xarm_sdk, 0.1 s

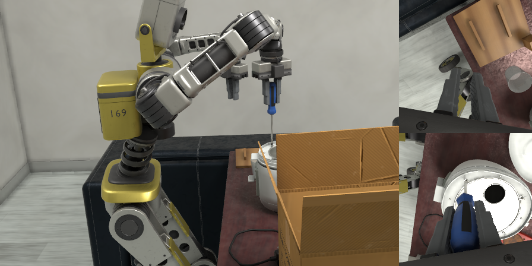R 378 47 320, -3 -2 -100, 93 37 -3, 24. L 291 391 243, -1 0 -100, 69 -73 0, 15. Base. Camera 128 -1618 817, 1 94 -33, 100 -4 -7
right.set_servo_cartesian([378.5, 47.4, 320.0, -178.3, 0.3, 111.7])
right.set_gripper_position(185)
left.set_servo_cartesian([290.6, 390.8, 242.6, -179.8, 0.4, 43.5])
left.set_gripper_position(112)
base.move(0.0, 0.0, 0.0)

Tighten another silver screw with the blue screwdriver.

right.set_servo_cartesian([377.7, 46.1, 322.0, -178.4, -0.2, 130.7])
right.set_gripper_position(0)
left.set_servo_cartesian([290.3, 390.5, 242.9, -179.8, 0.3, 43.5])
